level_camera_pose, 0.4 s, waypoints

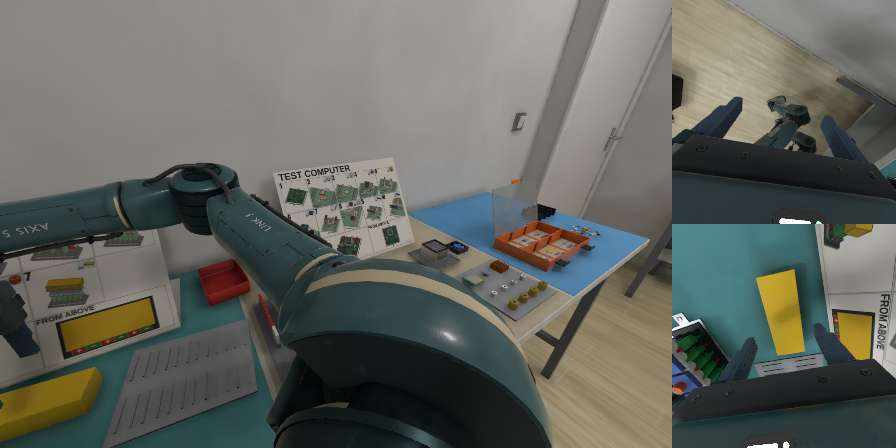R -459 345 230, -1 100 0, -42 0 91, 80. L -233 300 -514, 0 100 0, -70 0 71, 110. Base. Head -74 26. Camera 441, 0 44 90, 100 0 0
R385586307499600500458500591080 L442575122500600500430500571110 B500500500 E500500

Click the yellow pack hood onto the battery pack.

R384604308500600499462501592080
